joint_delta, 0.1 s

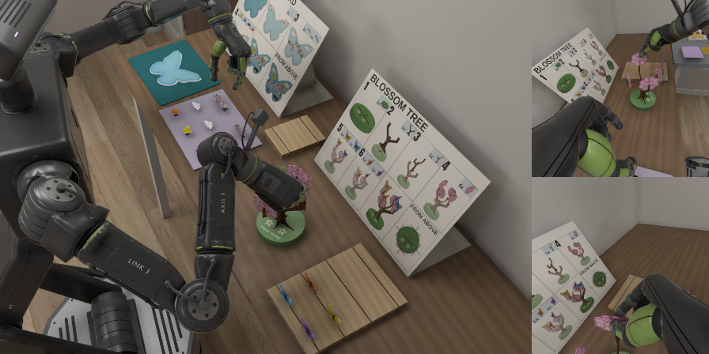R joints 60 45 -52 125 25 -107 132, 528 -218 216, 60 30 -74, 40 -91 -5, 0, tips 15 38 124, 17 50 125, 7 44 65, -10 42 58, -21 41 52. L joints 67 43 -42 94 101 -87 8, 463 135 254, -37 -29 -88, -65 76 3, 29, tips 15 -17 124, 15 -77 126, 6 -43 74, -10 -40 66, -21 -39 59. Torso joints 443. Base. Camera 207 -916 1144, 21 62 -76, 94 -33 0

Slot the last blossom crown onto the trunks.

R486499491500480507508501t501506498i501493497m500500500r500500500l501500501 L500500500500500500500501t500500500i500500500m500500500r500500500l500500500
